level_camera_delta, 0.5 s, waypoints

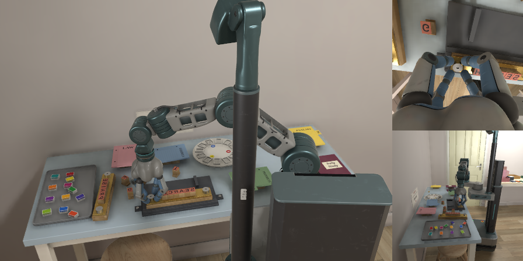R -191 865 1013, 0 100 0, 89 0 -45, 29, tips 0 -24 157, 24 0 157, 0 24 158, -24 0 158. Base. Camera 920, -2 52 86, 100 4 0

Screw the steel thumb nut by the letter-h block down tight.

R500501500500595500489t500506500i494500499m500495499r506500499 B500500500
